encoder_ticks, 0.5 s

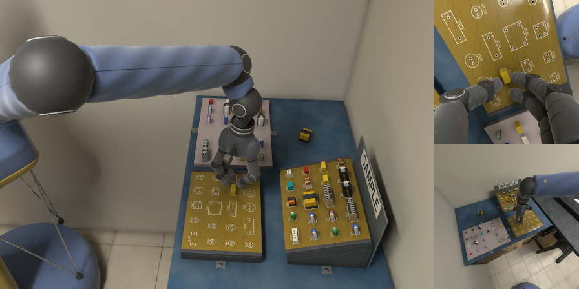R joints 12 124 -29 112 -64 29 1, 439 -752 64, -3 6 -100, -23 97 7, 13, tips 0 -19 177, 15 17 178, -15 16 178. Torso joints 548. Base. Camera -195 -1270 928, 55 50 -67, 68 -73 0
2183,3464,1715,3317,1316,2382,2064,13,0,-19,177,15,17,178,-15,16,178,548,0,0,2048

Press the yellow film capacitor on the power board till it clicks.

2208,3465,1700,3334,1320,2381,2081,13,0,-18,177,15,17,178,-15,17,178,548,0,0,2048
